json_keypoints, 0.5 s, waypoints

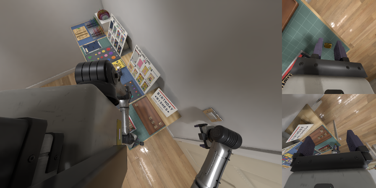R 517 8 1169, 0 0 -100, 0 -100 0, 94. L 114 -12 875, 36 -22 -91, -52 -86 0, 35. Base. Head 85 68. Camera 165 57 1776, 3 37 -93, 100 -9 0
{"right": {"points": [517.4, 8.1, 1288.7, 517.5, 65.0, 1168.7, 517.5, -49.0, 1168.7]}, "left": {"points": [71.0, 13.9, 983.7, 100.2, -35.6, 874.8, 128.5, 11.4, 874.9]}, "base": [0.0, 0.0, 0.000], "head": [1.484, 1.186]}

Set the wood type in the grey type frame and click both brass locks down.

{"right": {"points": [517.6, 8.2, 1288.5, 517.6, 65.1, 1168.5, 517.6, -48.9, 1168.5]}, "left": {"points": [69.5, 15.8, 962.9, 104.8, -24.1, 854.0, 121.8, 5.2, 854.1]}, "base": [0.1, 0.0, 0.000]}
